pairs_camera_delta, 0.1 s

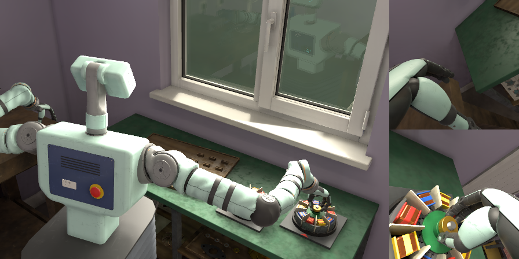R 445 286 1439, -1 87 48, 99 -5 11, 21, tips 13 23 104, 21 56 105, 5 56 105. L -633 -26 1696, -2 87 48, -34 45 -82, 81, tips 13 10 103, 18 -89 104, 3 -90 105. Base. Camera 1782, 1 -87 -49

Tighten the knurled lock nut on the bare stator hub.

R: position x=+0 y=+0 z=+0 rotation rx=-0.1 ry=+0.2 rz=+0.1 grip=-15 thumb thumb_x=+7 thumb_y=+35 thumb_z=-17 index index_x=-4 index_y=-18 index_z=-7 middle middle_x=-1 middle_y=-17 middle_z=-8 | L: position x=+0 y=+0 z=-1 | base forward=+0 left=+0 turn_left=+0.0
